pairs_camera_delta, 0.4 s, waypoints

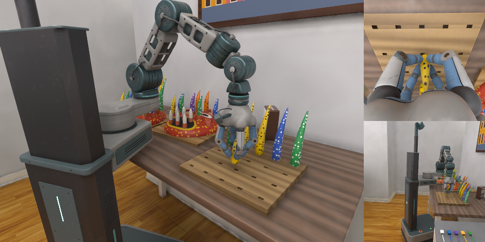R 172 99 696, 3 95 31, 2 -31 95, 18, tips 0 -18 157, 20 0 156, 0 20 157, -18 0 156. Base. Camera 1203, -3 -95 -32

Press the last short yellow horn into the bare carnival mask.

position x=-31 y=-46 z=+64 rotation rx=+0.4 ry=-1.2 rz=-0.4 grip=-15 thumb thumb_x=+0 thumb_y=+15 thumb_z=-8 index index_x=-24 index_y=+0 index_z=-13 middle middle_x=+0 middle_y=-26 middle_z=-15 ring ring_x=+22 ring_y=+0 ring_z=-13 | base forward=+0 left=+0 turn_left=+0.0
